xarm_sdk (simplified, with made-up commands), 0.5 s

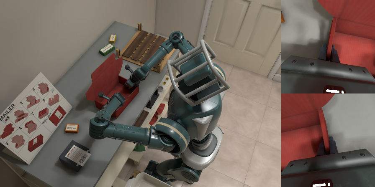R 525 -121 27, 52 -4 -85, 1 -100 5, 12. L 528 121 30, 54 5 -84, -1 -100 -6, 12. Base. Camera -162 762 1365, 34 -51 -79, -84 -55 0
right.set_servo_cartesian([525.3, -120.5, 27.4, 176.4, -31.4, 2.2])
right.set_gripper_position(90)
left.set_servo_cartesian([527.9, 120.7, 30.3, -175.6, -32.8, -3.1])
left.set_gripper_position(95)
base.move(0.0, 0.0, 0.0)

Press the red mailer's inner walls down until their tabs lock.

right.set_servo_cartesian([525.4, -121.8, 24.4, 175.9, -31.8, 2.5])
right.set_gripper_position(82)
left.set_servo_cartesian([528.9, 123.7, 25.3, -174.1, -31.9, -3.4])
left.set_gripper_position(76)
base.move(-0.1, -0.2, 0.0)
